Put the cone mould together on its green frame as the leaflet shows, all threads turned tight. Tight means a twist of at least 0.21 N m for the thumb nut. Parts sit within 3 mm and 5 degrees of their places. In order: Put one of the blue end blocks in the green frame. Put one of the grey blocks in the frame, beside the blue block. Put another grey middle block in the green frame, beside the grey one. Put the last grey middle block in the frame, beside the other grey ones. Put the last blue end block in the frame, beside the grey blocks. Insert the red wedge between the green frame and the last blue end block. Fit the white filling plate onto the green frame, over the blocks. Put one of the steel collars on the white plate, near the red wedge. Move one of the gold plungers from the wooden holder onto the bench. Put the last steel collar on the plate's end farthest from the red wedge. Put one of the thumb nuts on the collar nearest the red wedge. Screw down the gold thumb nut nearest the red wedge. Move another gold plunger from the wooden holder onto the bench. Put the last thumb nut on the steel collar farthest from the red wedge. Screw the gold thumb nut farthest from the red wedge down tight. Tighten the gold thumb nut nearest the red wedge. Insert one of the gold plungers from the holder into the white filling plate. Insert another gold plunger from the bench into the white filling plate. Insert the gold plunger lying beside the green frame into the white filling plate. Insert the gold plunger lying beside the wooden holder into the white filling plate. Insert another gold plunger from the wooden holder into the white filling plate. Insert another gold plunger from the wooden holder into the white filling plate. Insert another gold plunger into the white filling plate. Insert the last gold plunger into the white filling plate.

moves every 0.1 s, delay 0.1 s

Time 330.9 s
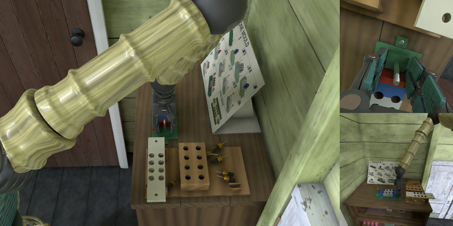C548 R495743454500600500400500498043e520584396

hold
R500501499
hold
R500500500500500500500
hold
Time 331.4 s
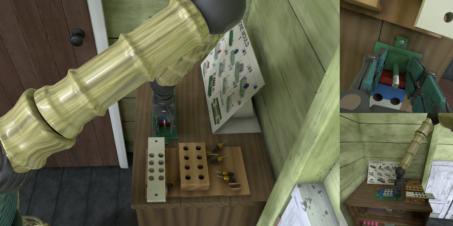C548 R495744454501600501400501498043e520584397

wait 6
R499500500500500500535
hold
hold
R500499500
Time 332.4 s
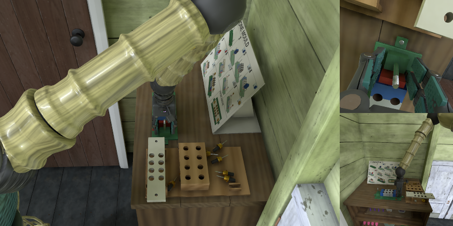C548 R495744454500600501400501498061e520584397

hold
R500495500
R499487500499500500500
R499478499499494500500
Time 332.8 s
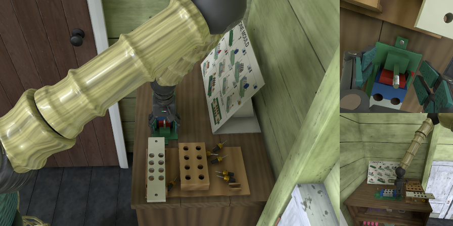C548 R495743454500600501400500498078e520583396

R499472498500486500500e505488476
R499472497500473500500e508491472
R498476495499461500500e509495474
R496482493499454500500e509499477
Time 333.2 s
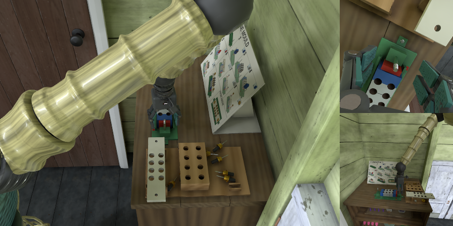C548 R494732453500600501403500476078e522579387

R495487492500452500500e509501478
R494490491500451500500e508503481
R494492489500451500500e507503483
R494494487499451500500e506502484
